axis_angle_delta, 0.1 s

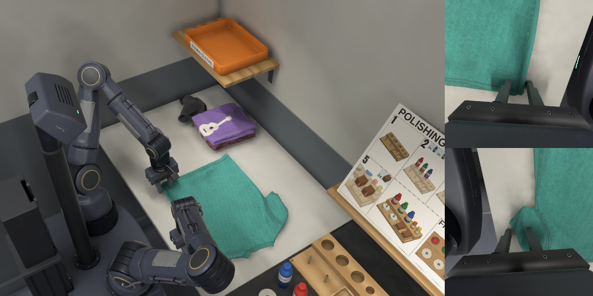R 271 -167 14, 6 0 -100, 100 0 6, 33. L 325 110 13, 5 0 -100, -100 0 -5, 34. Base. Camera -161 -943 1404, 40 57 -72, 83 -55 3

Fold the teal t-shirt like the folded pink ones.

right position: 0.0 0.0 -0.3; rotation: 0.13 0.98 -0.12 0.2
left position: 0.0 0.0 -0.1; rotation: -0.35 0.94 0.01 0.1; gripper: 3.3
